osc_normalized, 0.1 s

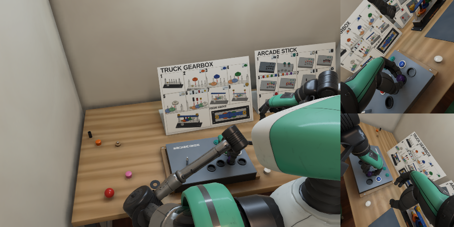R 421 -146 205, 0 0 -100, 80 61 0, 45, tips 15 17 124, 24 76 126, 6 77 125, -10 40 66, -21 39 60. L 412 -10 74, 0 0 -100, -94 35 0, 16, tips 15 -30 124, 24 -62 125, 6 -61 126, -10 -43 56, -22 -42 51. Base. Camera -159 308 789, 77 -13 -63, -18 -98 -2

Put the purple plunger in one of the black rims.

[0.000, 0.000, 0.000, 0.000, 0.000, 0.000, 0.06, 0.000, 0.000, 0.000, 0.000, 0.000, 0.000, 0.000, 0.000, 0.000, 0.000, 0.000, 0.000, 0.000, 0.000, 0.000, -0.001, -0.002, -0.013, 0.000, 0.000, 0.000, 0.97, 0.000, 0.000, 0.000, 0.000, 0.000, 0.000, 0.000, 0.000, 0.000, 0.000, 0.000, 0.000, 0.000, 0.000, 0.000, 0.000, 0.000, 0.000]
